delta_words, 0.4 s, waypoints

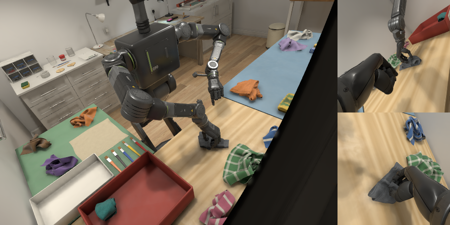R 76 793 681, -25 97 4, 95 25 -18, 13, tips 16 36 122, 20 61 124, 4 67 124, -12 64 122, -28 65 110. L 136 700 863, -2 87 -50, 3 50 86, 0, tips 21 -44 80, 18 -48 125, 6 -44 74, -10 -40 66, -22 -38 60. Base. Camera 1619, -11 64 76, 99 17 0

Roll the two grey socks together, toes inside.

R left 5 up 2 tipaway 1 tipleft 3 close 7t500504500i500496500m500497500r500496500l500497500 L right 0t500500500i500500500m500500500r500500500l500500500 B500500500
